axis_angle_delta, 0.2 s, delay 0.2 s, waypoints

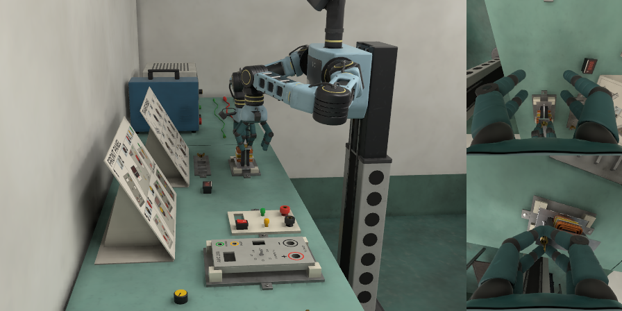R 367 50 113, -6 -2 -100, 28 -96 0, 0, tips 19 -3 130, 19 5 130, -19 8 131, -19 -6 130. L 364 236 161, 0 0 -100, 100 -1 0, 55, tips 19 36 131, 19 -35 131, -19 -35 131, -19 36 131. Base. Camera 581 1778 635, -9 -95 -31, -100 10 1

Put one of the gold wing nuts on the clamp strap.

right position: 0.0 0.1 0.0; rotation: 0.30 -0.01 0.95 1.2; gripper: 2.3; thumb: 0.0 -1.7 0.1; index: 0.0 1.5 0.1; middle: 0.0 1.3 0.1; ring: 0.0 -1.4 0.1
left position: 0.0 0.0 0.0; rotation: 0.04 -0.99 0.17 0.4; gripper: 5.6; thumb: 0.0 0.0 0.0; index: 0.0 0.0 0.0; middle: 0.0 0.0 0.0; ring: 0.0 0.1 0.0
base: 0.0 0.0 0.0
